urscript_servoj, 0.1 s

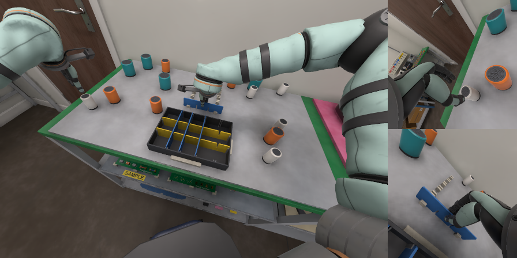R joints 126 62 -115 109 -134 81 -93, 594 -207 49, 0 0 -100, 86 -51 0, 0, tips 13 33 103, 17 43 105, 3 43 104. L joints 93 51 -54 77 86 -112 106, 700 227 113, 0 0 -100, -87 -49 0, 42, tips 12 -12 104, 18 -67 105, 4 -67 105. Torso joints 135. Base. Head -17 38. Camera 219 -26 412, 56 -23 -80, -28 -96 8
servoj([2.1999, 1.0802, -2.0112, 1.8977, -2.3461, 1.4077, -1.6292]) # right
rq_move(255) # right
set_thumb([0.013, 0.033, 0.103]) # right
set_index([0.017, 0.043, 0.105]) # right
set_middle([0.003, 0.043, 0.104]) # right
servoj([1.6185, 0.8910, -0.9425, 1.3509, 1.4996, -1.9594, 1.8472]) # left
rq_move(123) # left
set_thumb([0.012, -0.012, 0.104]) # left
set_index([0.018, -0.067, 0.105]) # left
set_middle([0.004, -0.067, 0.105]) # left
set_torso([0.135])
set_base([0.000, 0.000, 0.0000])
set_head([-0.2981, 0.6546])

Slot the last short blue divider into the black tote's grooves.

servoj([2.2587, 1.1014, -2.0016, 1.8967, -2.2952, 1.4444, -1.6886]) # right
set_thumb([0.017, 0.061, 0.088]) # right
set_index([0.016, 0.022, 0.094]) # right
set_middle([0.004, 0.034, 0.099]) # right
servoj([1.6181, 0.8922, -0.9424, 1.3533, 1.5004, -1.9602, 1.8487]) # left
rq_move(122) # left
set_base([0.000, 0.000, 0.0001])
